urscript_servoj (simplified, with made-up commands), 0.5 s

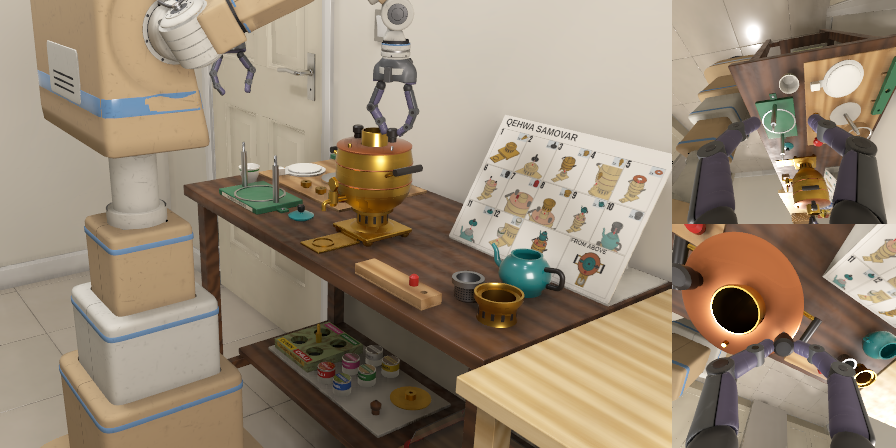R joints 122 25 -129 81 -70 31 -155, 462 -295 1038, 0 0 -100, 46 -89 0, 19, tips 0 -19 145, 0 17 146. L joints 119 46 -121 86 -72 32 -57, 428 339 1030, -2 -25 -97, 99 -12 1, 56, tips 0 37 146, 0 -36 147. Torso joints 538. Base. Camera -539 -1492 1392, 55 76 -34, 82 -58 1
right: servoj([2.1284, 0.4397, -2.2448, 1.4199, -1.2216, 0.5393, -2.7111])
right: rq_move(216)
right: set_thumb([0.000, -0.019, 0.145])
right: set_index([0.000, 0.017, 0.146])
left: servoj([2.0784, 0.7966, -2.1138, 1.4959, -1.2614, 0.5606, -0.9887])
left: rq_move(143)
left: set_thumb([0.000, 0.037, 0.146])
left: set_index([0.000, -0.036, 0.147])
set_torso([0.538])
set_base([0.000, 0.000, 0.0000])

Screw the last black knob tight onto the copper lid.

right: servoj([2.1292, 0.4456, -2.2446, 1.4257, -1.2211, 0.5351, -2.7104])
right: rq_move(245)
right: set_thumb([0.000, -0.008, 0.141])
right: set_index([0.000, 0.000, 0.139])
left: rq_move(141)
left: set_index([0.000, -0.035, 0.147])
set_base([0.000, 0.000, -0.0003])
